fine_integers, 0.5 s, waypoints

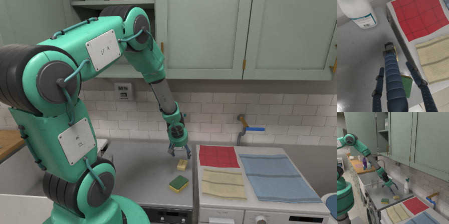R 599 -358 127, 45 -20 -87, 5 -97 25, 89. Camera -417 -177 802, 92 -9 -38, -11 -99 -1
59880,-35801,12660,28297,1559,6564,8897

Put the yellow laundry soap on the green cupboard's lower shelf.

64080,-37298,3149,28222,1567,6720,8896
